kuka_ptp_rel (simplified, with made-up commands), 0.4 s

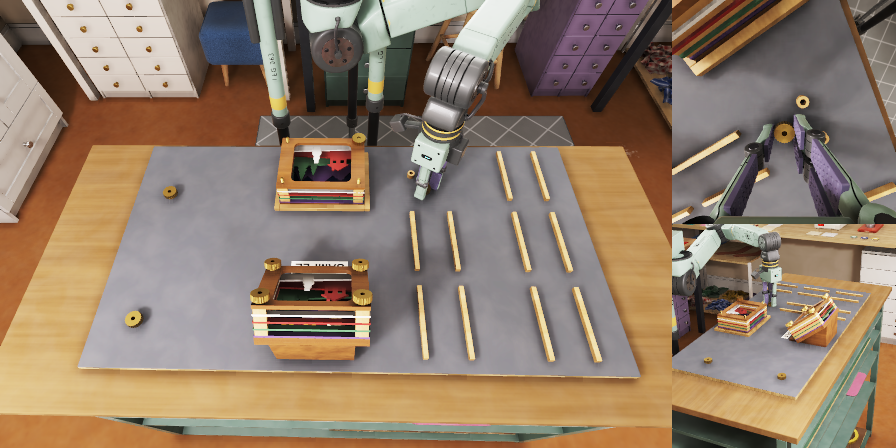R joints -83 109 75 126 66 90 89, 574 97 894, 0 0 -100, -71 70 0, 24. Torso joints 578. Base. Camera 997 -160 1508, -52 10 -85, 22 98 -2

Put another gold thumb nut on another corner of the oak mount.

PTP_REL {A1 -0.11, A2 0.88, A3 -1.32, A4 -0.63, A5 -1.45, A6 0.68, A7 -1.03}
GRIP(17.8)
